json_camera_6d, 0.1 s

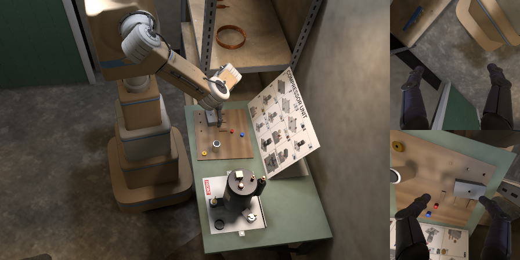R 90 -69 1584, -4 55 84, -32 -80 51, 98, tips 0 -58 146, 0 57 146. L -327 -378 1968, 1 48 88, -49 77 -41, 126, tips 0 74 146, 0 -73 147. Base. Camera 2181, 4 -55 -84
{"right": {"position": [0.090, -0.069, 1.584], "rotation": [-0.946, 0.250, -0.206, -0.322, -0.798, 0.509], "gripper": 0.098, "thumb": [0.000, -0.058, 0.146], "index": [0.000, 0.057, 0.146]}, "left": {"position": [-0.327, -0.378, 1.968], "rotation": [0.872, 0.424, -0.244, -0.489, 0.768, -0.414], "gripper": 0.126, "thumb": [0.000, 0.074, 0.146], "index": [0.000, -0.073, 0.147]}, "base": [0.000, 0.000, 0.000]}

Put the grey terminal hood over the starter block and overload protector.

{"right": {"position": [0.082, -0.084, 1.612], "rotation": [-0.972, 0.171, -0.159, -0.230, -0.818, 0.526], "gripper": 0.099, "thumb": [0.000, -0.058, 0.146], "index": [0.000, 0.057, 0.146]}, "left": {"position": [-0.327, -0.378, 1.968], "rotation": [0.872, 0.424, -0.244, -0.489, 0.767, -0.415], "gripper": 0.126, "thumb": [0.000, 0.075, 0.146], "index": [0.000, -0.074, 0.147]}, "base": [0.000, 0.000, 0.000]}
